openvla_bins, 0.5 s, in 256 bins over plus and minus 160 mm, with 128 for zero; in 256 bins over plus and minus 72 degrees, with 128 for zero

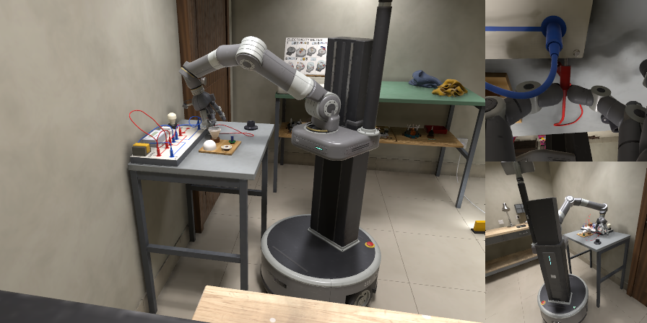R -144 -172 1809, 35 85 39, 20 -47 86, 4, tips 0 -16 158, 30 95 176, 0 11 160, -30 95 176. Base. Camera 1396, -1 -92 -39

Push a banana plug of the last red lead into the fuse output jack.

107 115 125 128 128 128 0 128 128 128 128 128 128 128 128 128 128 128 128 128 128 128
